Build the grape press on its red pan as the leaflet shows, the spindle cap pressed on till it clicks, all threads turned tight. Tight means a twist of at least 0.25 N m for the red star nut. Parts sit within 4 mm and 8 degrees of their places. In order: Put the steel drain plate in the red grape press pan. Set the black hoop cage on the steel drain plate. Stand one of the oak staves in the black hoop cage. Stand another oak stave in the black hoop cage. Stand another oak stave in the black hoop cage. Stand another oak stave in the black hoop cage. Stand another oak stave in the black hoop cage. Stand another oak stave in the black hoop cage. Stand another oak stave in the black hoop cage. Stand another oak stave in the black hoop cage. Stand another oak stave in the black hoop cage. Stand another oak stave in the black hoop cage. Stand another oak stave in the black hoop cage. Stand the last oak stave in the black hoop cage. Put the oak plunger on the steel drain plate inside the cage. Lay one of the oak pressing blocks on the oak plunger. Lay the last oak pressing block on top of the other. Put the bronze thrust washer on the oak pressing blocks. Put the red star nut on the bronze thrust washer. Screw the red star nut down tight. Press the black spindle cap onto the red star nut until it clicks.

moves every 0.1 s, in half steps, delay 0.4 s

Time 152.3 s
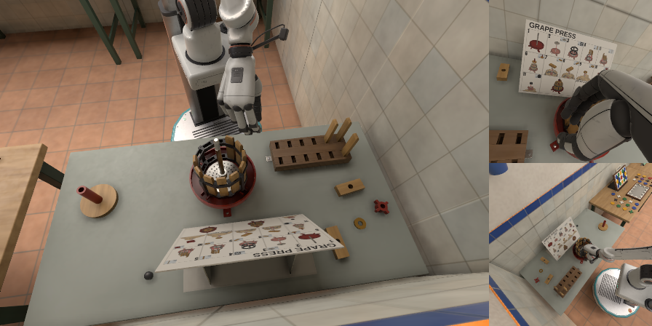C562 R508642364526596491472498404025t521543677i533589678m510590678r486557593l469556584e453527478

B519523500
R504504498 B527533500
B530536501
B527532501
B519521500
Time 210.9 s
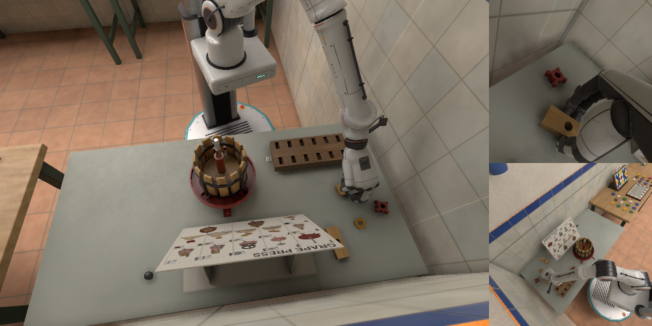C562 R598695332500600500530500405034t521538676i534593678m509594678r486558581l469559574e529561416

R424434502502504500500
R414434504
R410438506500504500500
R408438506
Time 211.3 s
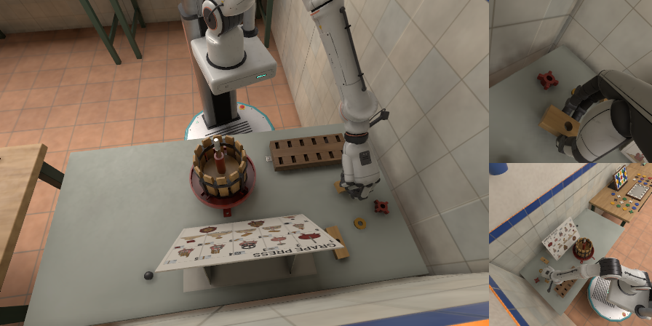C562 R591684332500600500529499404034t521538676i534593678m509594678r486560580l469560572e523553419

R408442506502504502500
R408442504502504502500
R406440504502504502500
R406440504502504502500
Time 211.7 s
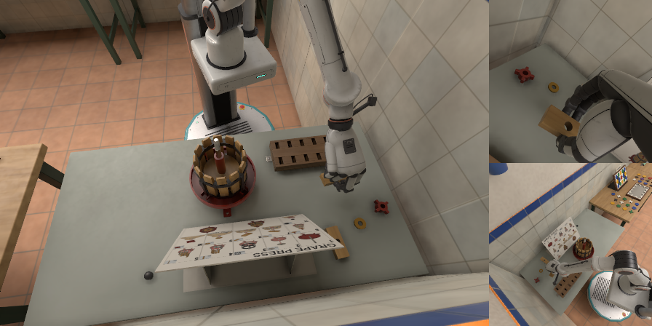C562 R573670333501600499526499403034t521538676i534593678m509594678r486560580l469560572e509541427

R408442506502504502500
R408440506502504502500
R408440504502504502500
R410442504502504502500
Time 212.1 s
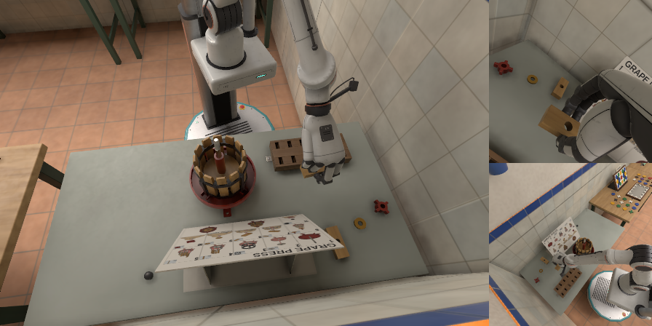C562 R556659334501600499524499403034t521538676i534593678m509594678r486560580l469560572e499534434

R406440504502504502500
R408440504502504502500
R408440502500504502500
R408440504500504502500
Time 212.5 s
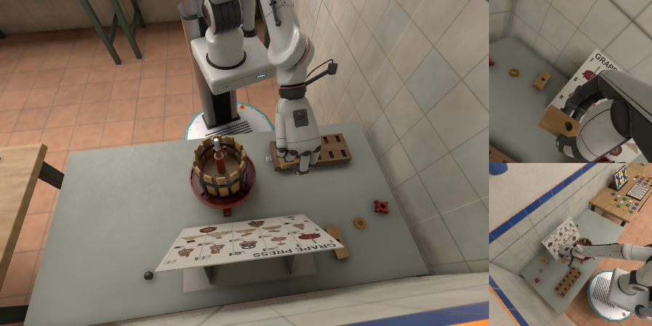C562 R534644336501600499521499402034t521538676i534593678m509594678r486560580l469560572e486528449

R406440504502504502500
R408442504502504502500
R408444504502504502500
R404446504
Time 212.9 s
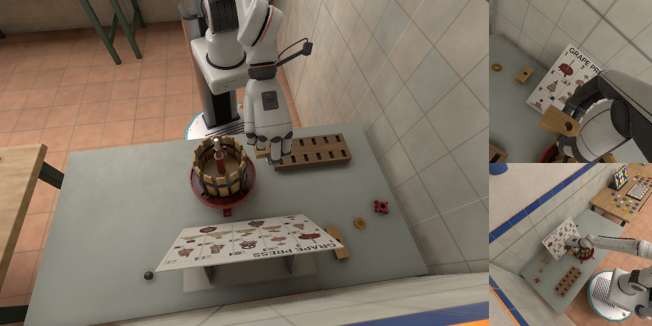C562 R514631337501600499518499402034t521538676i534593678m509594678r486560580l469560572e480527461

R406462502502504502500
R414480502
R438506501500504502500
R464526502
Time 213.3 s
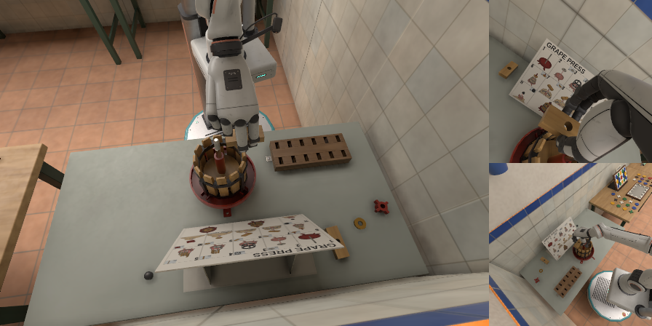C562 R494618338501600499516499401034t521538676i534593678m509594678r486560580l469560572e479527469

R486526501
hold
hold
hold
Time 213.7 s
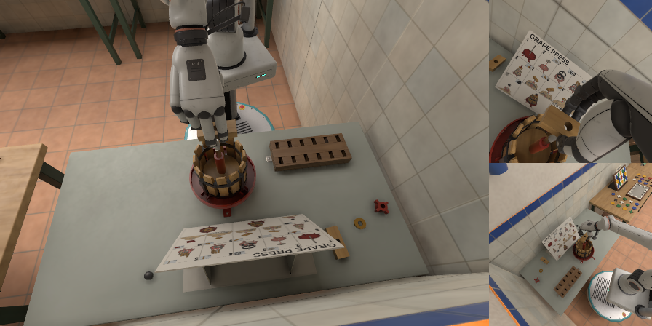C562 R481618338501600500513500401034t521538676i534593678m509594678r486560580l469560572e479527470

hold
hold
R502502502
hold
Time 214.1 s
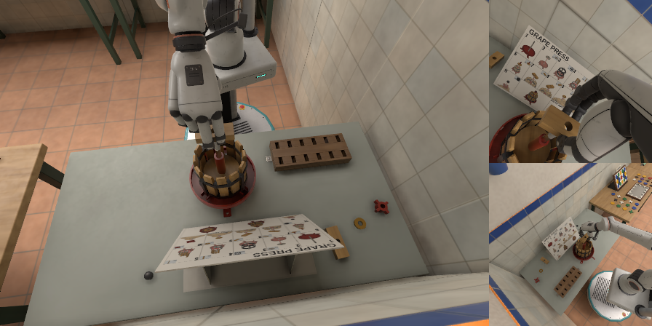C562 R480619338500600500513500401034t521538676i534593678m509594678r486560580l469560572e479527469

hold
R500502500
hold
R500504500
R498512498500498500500
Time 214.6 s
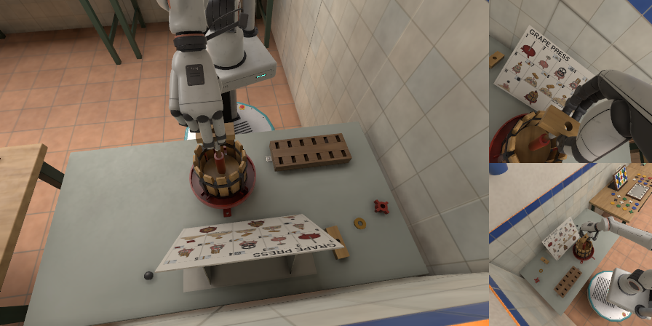C562 R480619339500600500513500401034t521538676i534593678m509594678r486560580l469560572e479527469

R498522498500498502500
R500524500
R500522500
R500520500
R500520500
R500512502
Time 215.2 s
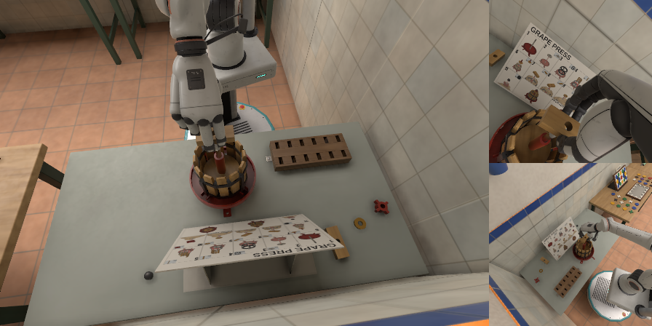C562 R480623338499600500514500401034t521538676i534593678m509594678r486560580l469560572e479526468

hold
hold
hold
R500522500
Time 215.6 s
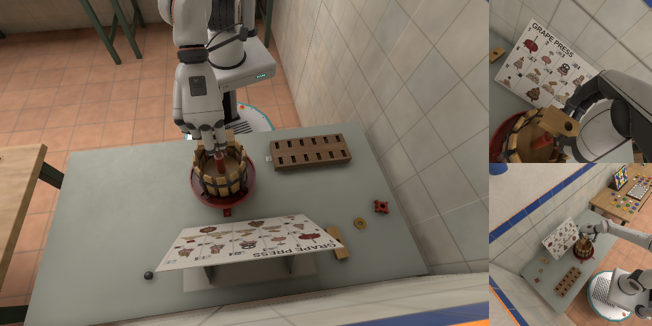C562 R480626338499600500514500401034t521538676i534593678m509594678r486560580l469560572e479526466

R500542500
R500546500
R500538502
R500540502
R500548502
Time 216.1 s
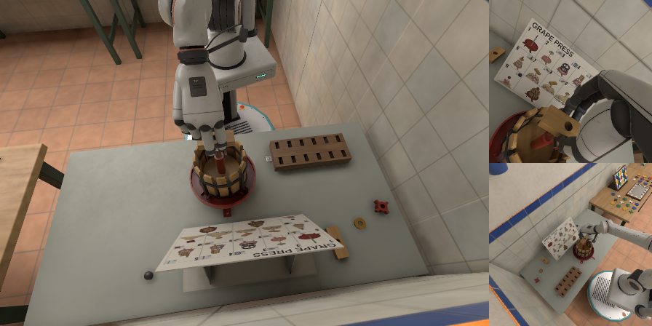C562 R480629338499600500514500401034t521538676i534593678m509594678r486560580l469560572e479526465

R500548500
R498538500
R498522502
R500508502
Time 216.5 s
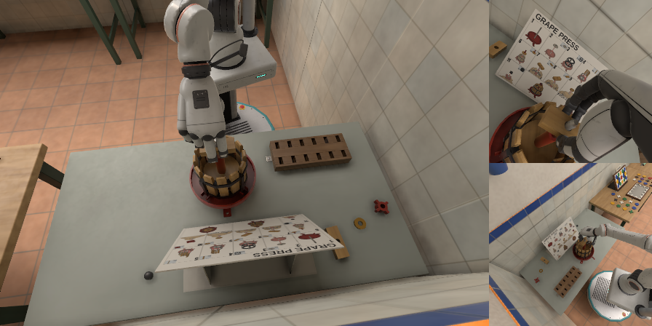C562 R480638338499600500514500401034t521538676i534593678m509594678r486560580l469560572e479527460

R500500500500500500500
hold
hold
R500502500t502523494i498488497m500489496r500501500
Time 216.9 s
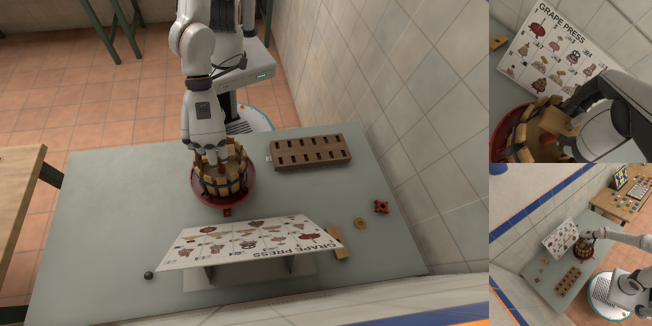C562 R480645338499600500514500401034t521538676i534593678m509594678r486560580l469560572e478527458

R502504500t501508498i499496499m500496499
Rt500499500i500501500m500501500r500499500
Rt500499500i500501500r500499500
Rt500499500i500502500m500502500
Rt500499500i500502500m500502500
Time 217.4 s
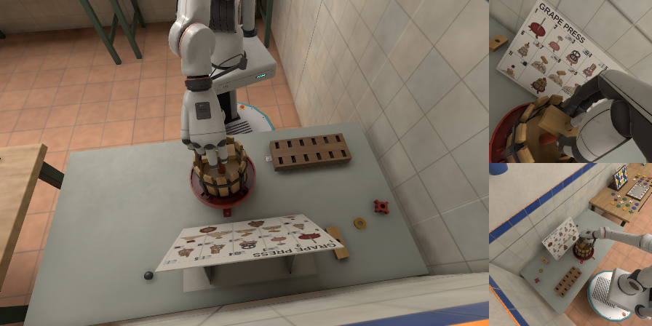C562 R480645338499600500514500401035t522538676i534594678m509594678r486561580l469560572e478527457

R498500502
R498480500t500494500i500507500m500506500r500499503l501498503
R502456500t500489500i500512500m500512500r500499505l500498505
R516444497t500484500i500516500m500516500r500499505l501496505
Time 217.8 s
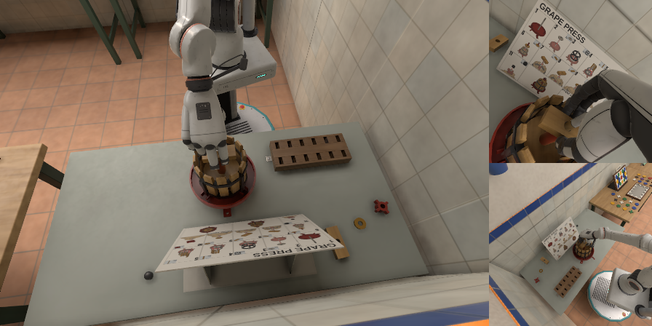C562 R480645338499600500514500401040t521535677i534596678m509596678r486560580l469559572e478527457

R534452494t500483500i500516500m500517500r500499509l501498506
R563476485500498502500t500483500i500516500m500517500r500499507l501500505
R587506480500496504500t500483500i499517500m500516500r500499506l501500505
R601528477t500483500i499517500m500516500r500500503
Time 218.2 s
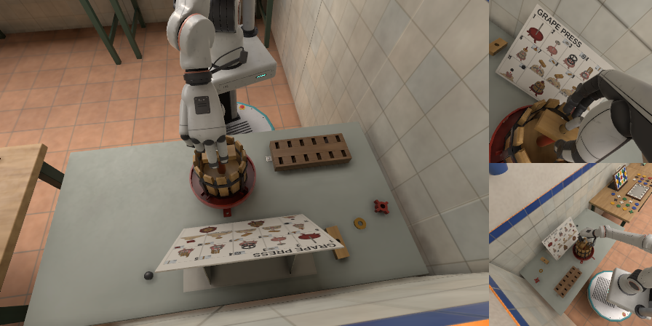C562 R481637338499600500514500401063t521524677i534609678m509609678r486558584l469557577e479526462

R603538477500498502500t500483500i500517500m500517500l500500502
R601546477500496502500t500487500i500510500m500513500l500500502
R601550477i500506500r500500501
R601552479498498500500
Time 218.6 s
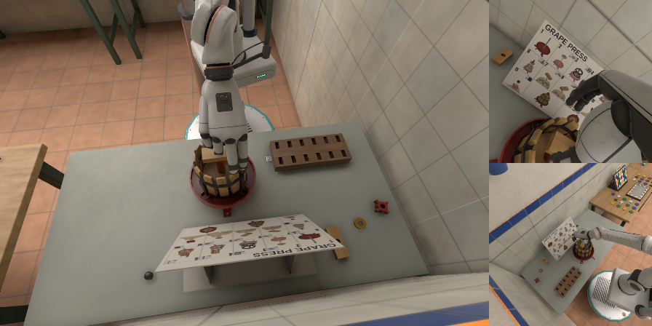C562 R498636334497600500515500401108t521502677i533632678m509631678r486557593l470555583e480527458

R599552479498498502500
R597552476498496502500
R597552475498496500500
R595552472498496500500
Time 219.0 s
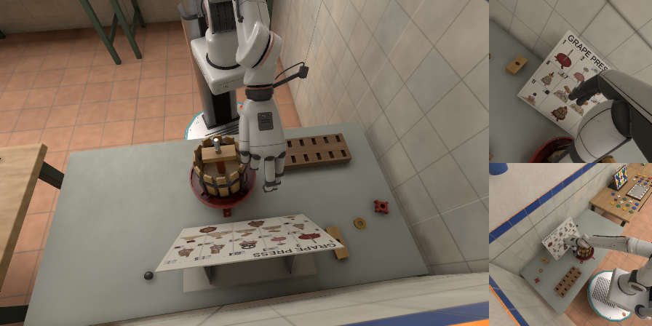C562 R520646328494600500517501401134t521489677i534644678m509644678r486557594l470555585e486529444

R594552468498498502500
R592554464498498502500
R590554458
R584552450496496500500
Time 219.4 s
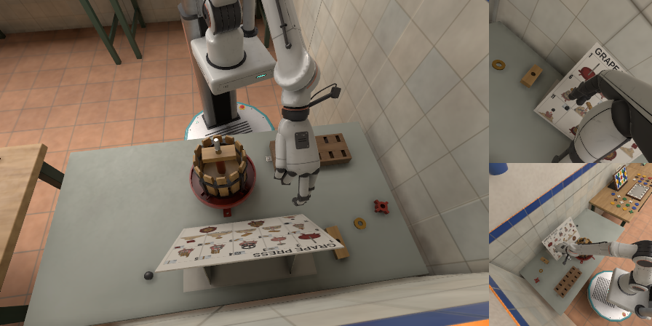C562 R541656322492600500519501402134t521489677i534644679m509644678r486557594l470555585e496535431

R581552442496496502500
R571550431
R558548421498498502500
R540544410496496502500
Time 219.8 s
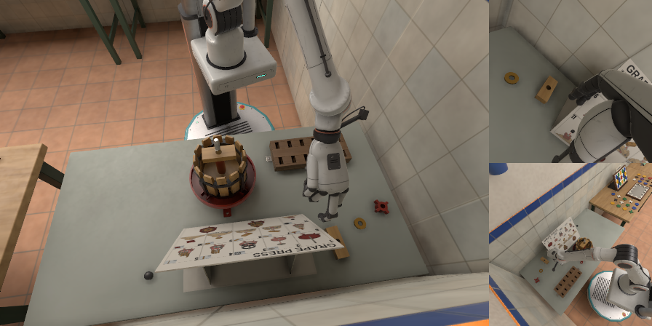C562 R560667313490599499521501402134t521489677i534644679m509644678r486557594l470555585e509546418

R527544403
R514542419496498500500
R507542444
R503528470
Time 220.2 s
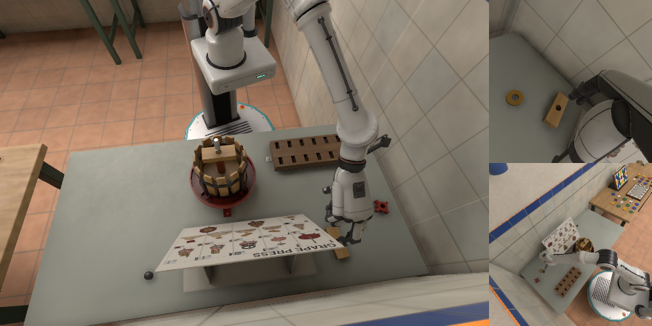C562 R574677296487599499523502403134t521489677i534644679m509644678r486557594l470555585e519565404

hold
hold
R496502500
hold
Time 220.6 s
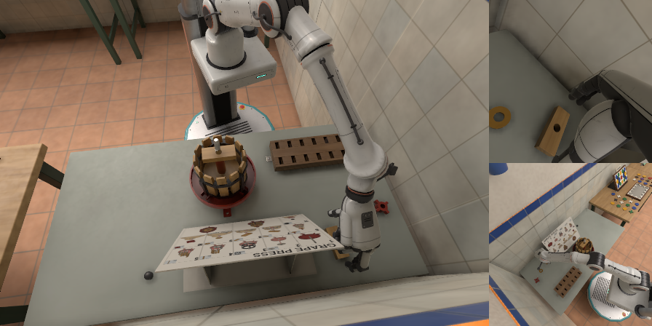C562 R577685284486599498524502403134t521489677i534644679m509644678r486557594l470555585e522580396

hold
R496500502
hold
hold
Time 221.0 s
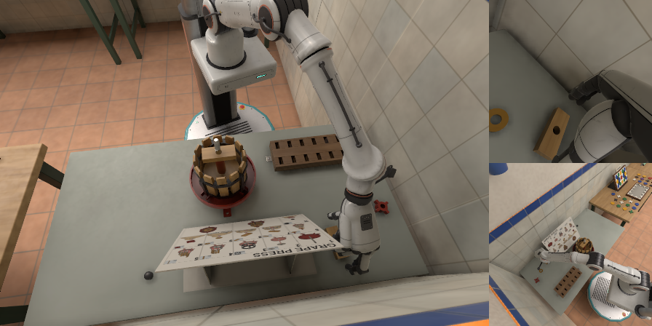C562 R576685283487599497524500403134t521489677i534644679m509644678r486557594l470555585e522580396

hold
R500524500t500504500i500498499m500497499
R502548502500502500500t500510500i500492499m500491499
R502554504t500511500i500490500m500488500
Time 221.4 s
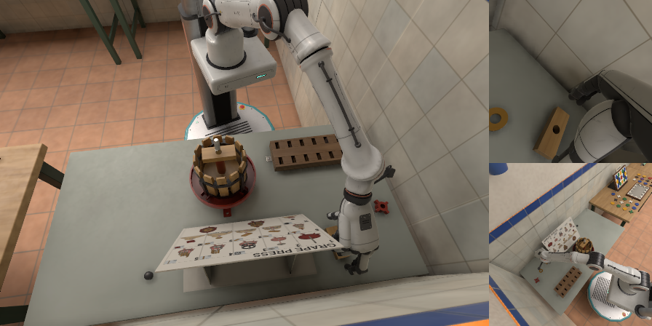C562 R576685283487599497524500403134t521489677i534644679m509644678r486557594l470555585e522579396

R502538502498500500500t500511500i500489500m500487501
R500520500t500511500i500488500m500488500
Rt500511500i500489500m500488500
Rt500510500i500490500m500495500
Rt500504500i500499500m500498500r500500499
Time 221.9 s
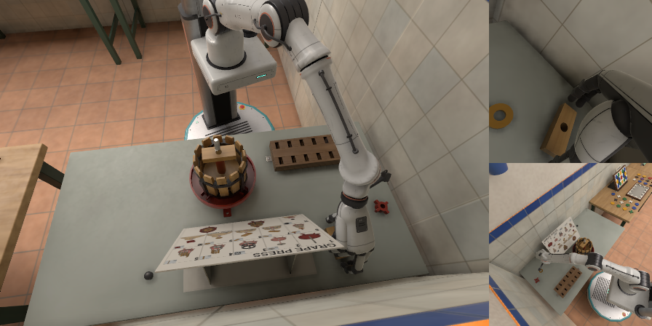C562 R576694283486599497523501403112t521500677i534634678m509633678r486557594l470555585e523585394

Rt501517500i499494500m500493499r500500496l501501497
Rt501529499i499488500m500487498l501501496
Rt501532498i499485500m499484498r500500496
Rt501533497i499483499m499482497r500500496l501501496
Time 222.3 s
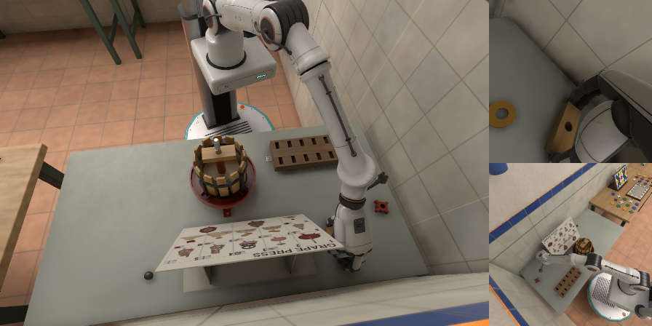C562 R577695283486599497523500403096t521507677i534624678m509624678r486557594l470555585e524585394

Rr500500496
Rr500500496l501501497
Ri499484500r499501496l500501497
hold
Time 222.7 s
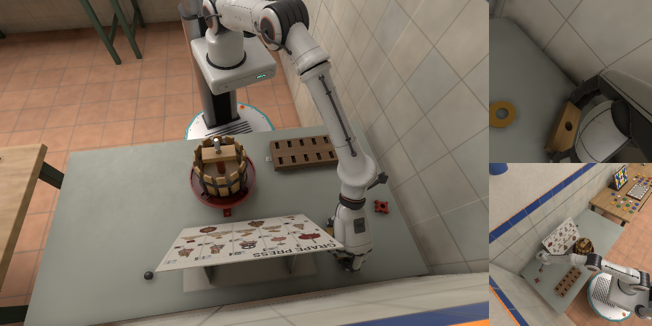C562 R577695283486599497523500403094t521509677i533624678m509624678r486557589l470556581e524585394

Rm500483498r500501496l500501497
hold
Rr500501497l500501497
hold
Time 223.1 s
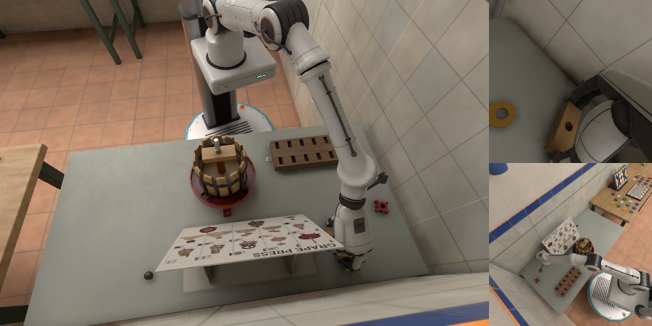C562 R577695283486599497523500403094t521509677i533624678m509624678r486558584l470558576e523585394

Rr499502499
R500498502
hold
hold
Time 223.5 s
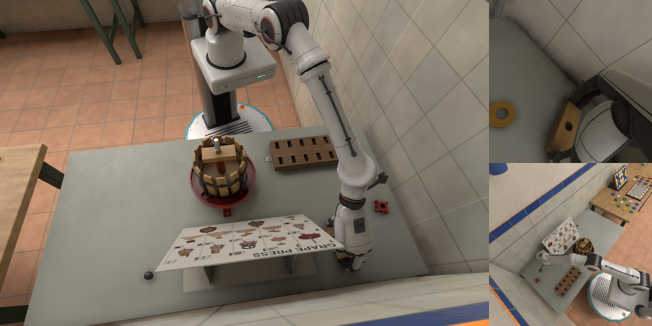C562 R577695283486599497523500403094t521509677i533624678m509624678r486559580l469559572e523585394

hold
R498474502
R498444502
R498414502
R494402506
R490390510
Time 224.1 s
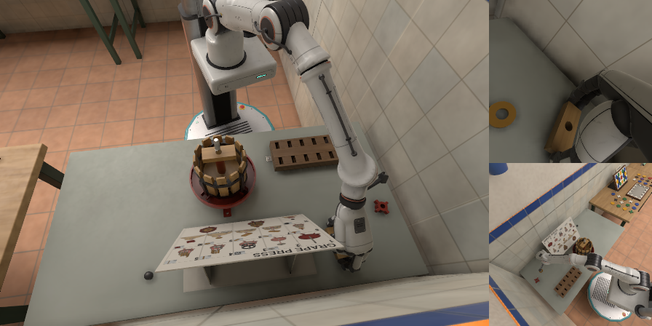C562 R577695283486599497523500403094t521509677i533624678m509624678r486560580l469559572e523584395

R485392515
R477394521
R469398529502502500500
R456406540
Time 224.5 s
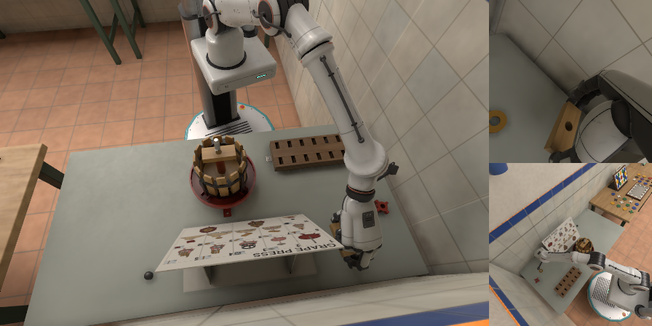C562 R576676284487599496524499403094t521509677i533624678m509624678r486560580l469559572e520572399

R446420552502502502500
R433442561502504502500
R423456568
R417466568
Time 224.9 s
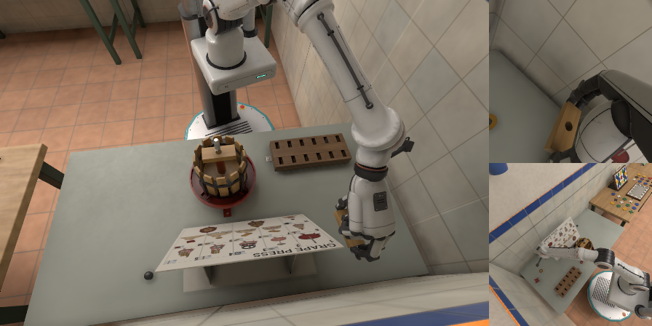C562 R571653289487599496523499403094t521509677i533624678m509624678r486560580l469559572e514556408

R413466566502504502500
R411468562
R409470560504504500500
R405470554
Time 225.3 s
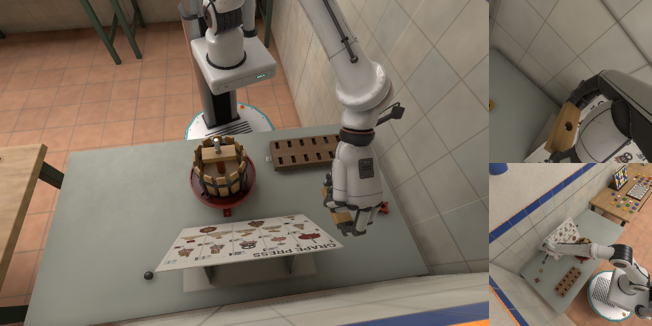C562 R556641302487599496521499402094t521509677i533624678m509624678r486560580l469559572e503541423

R403468552504504502500
R404468548
R402468543502502502500
R402470539502504502500
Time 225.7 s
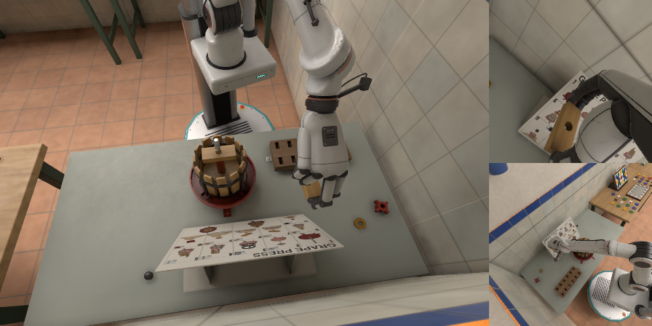C562 R537634315487599496519498402094t521509677i533624678m509624678r486560580l469559572e491532438

R400470537
R396470535
R394470533502504502500
R398474531
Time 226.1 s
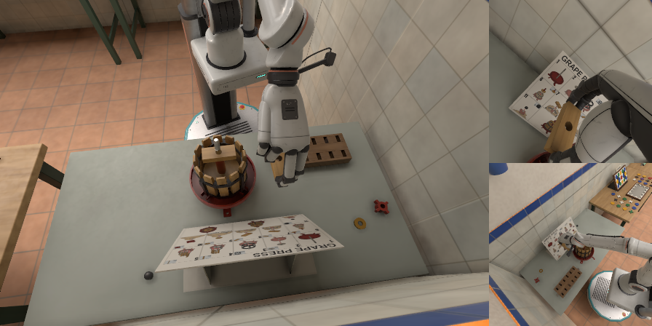C562 R517626325487599496517498402094t521509677i533624678m509624678r486560580l469559572e483527453

R405480530502504502500
R423494522
R447504516
R474508509
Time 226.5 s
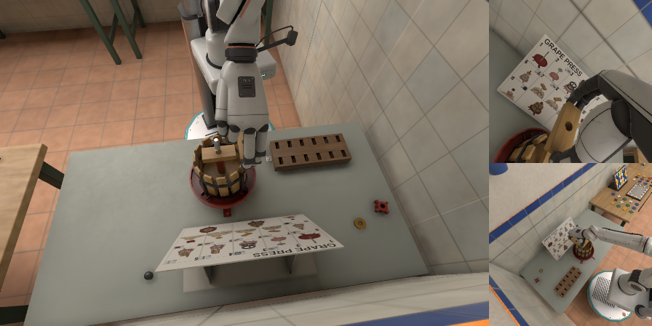C562 R495620333487599497515499401094t521509677i533624678m509624678r486560580l469559572e479526466

hold
R498502500
hold
R500504500
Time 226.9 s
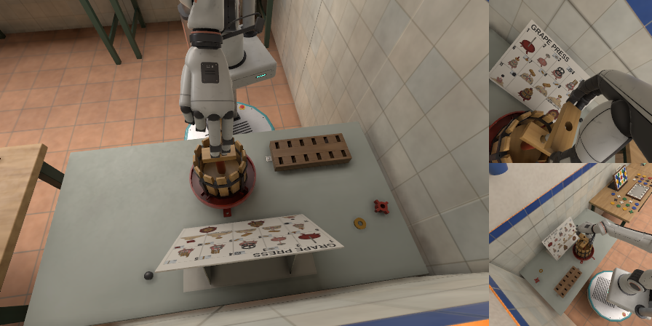C562 R481618338487599497514499401094t521509677i533624678m509624678r486560580l469559572e479527471

R500514500502500498500
R498526502504500498500
R498528502
R500524500
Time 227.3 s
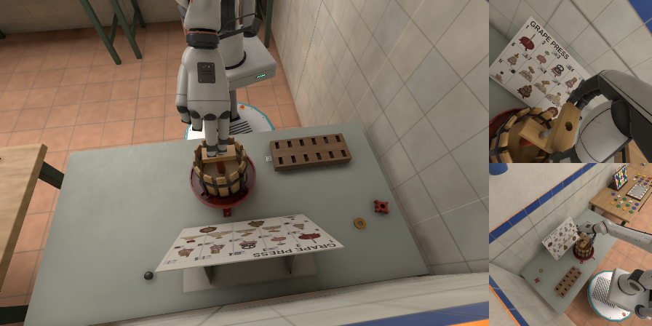C562 R480618338486599498514500401094t521509677i533624678m509624678r486560580l469559572e479527471

R500520500
R500520502
R500514500
R500506500
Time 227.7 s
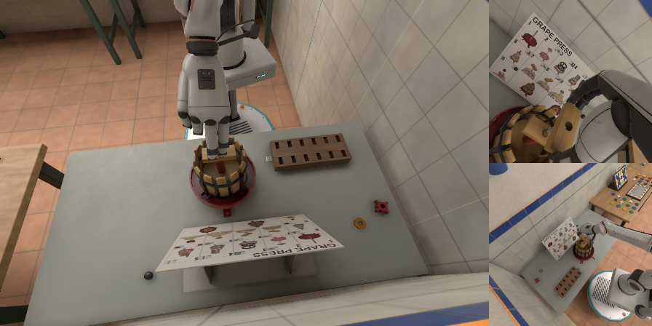C562 R480623338487599500514501401094t521509677i533624678m509624678r486560580l469559572e479526468

hold
hold
hold
hold
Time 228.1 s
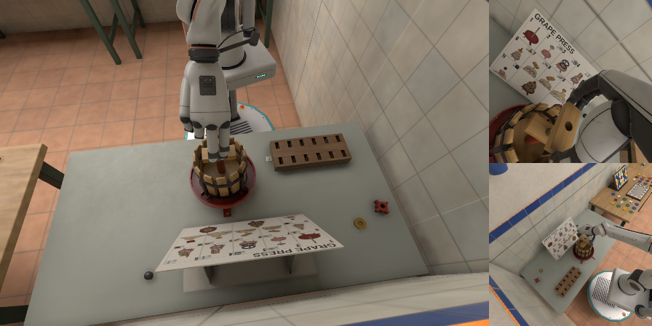C562 R480626338487599500514502401094t521509677i533624678m509624678r486560580l469559572e479526467

R500502500
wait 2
R500524500
R500544500
R500546500
R500536502
R500534502
R500534502
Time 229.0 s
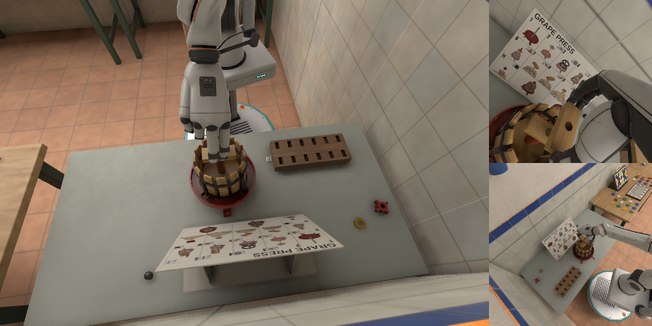C562 R480628338487599499514501401094t521509677i533624678m509624678r486560580l469559572e479526467

R500522500
R500508500
hold
hold
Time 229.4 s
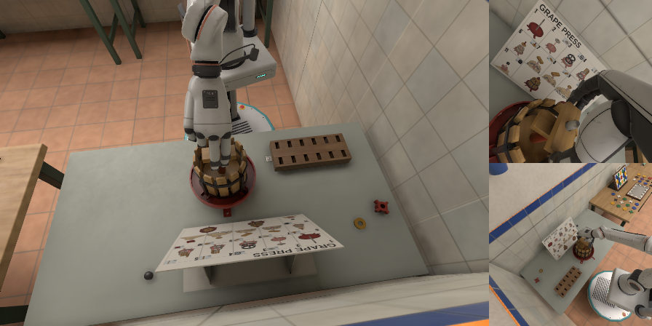C562 R480637338487599500514502401094t521509677i533624678m509624678r486560580l469559572e479526462

R500502500t500525499i500488500m500487499r500501499
Rt500508500i500496500m500496500
Rt500499500i500501500m500501500r500499500
Rt500499500r500499500
Rt500499500i500502500m500502500
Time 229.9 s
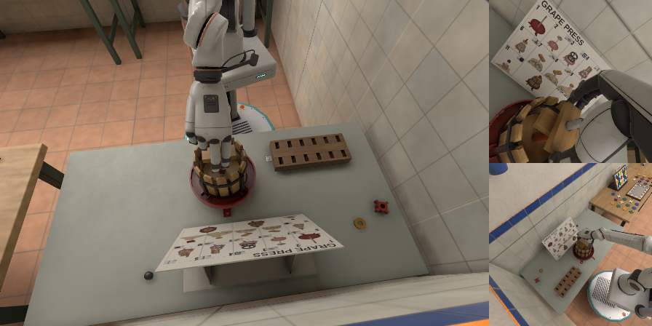C562 R480639338487599500514501401094t521509677i533624678m509624678r486560580l469559572e479527461

Rt500499500i500502500m500502500
Rt500495500i500506500m500506500r500500502l500499502
R500492500t500493500i500507500m500507500r500499505
R500476500t500495500l501497507
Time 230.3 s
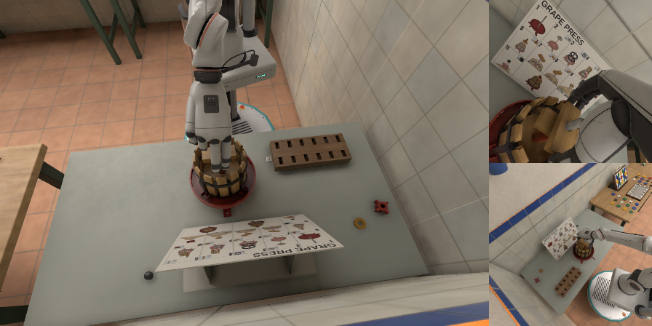C562 R480639338487599500514501401098t521506677i534625678m509626678r486560580l469559572e479527461

R500460500r500498509l501498504
R500450500l502497505
R500452500r500499506l501498504
R500460500
